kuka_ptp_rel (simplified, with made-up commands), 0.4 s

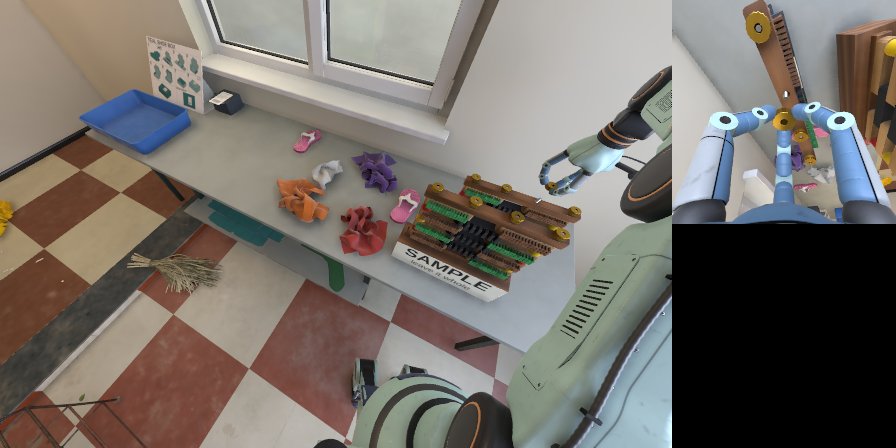R joints 30 43 54 7 75 -142, 557 -308 300, 4 4 -100, -34 94 2, 23, tips 0 -19 146, 17 9 146, -17 10 146. Torso joints 277. Base. Camera 42 220 774, 54 8 -84, 14 -99 0

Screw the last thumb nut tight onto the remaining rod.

PTP_REL {A1 0.05, A2 0.40, A3 1.11, A4 -0.11, A5 -1.29, A6 -0.20}
GRIP(7.6)
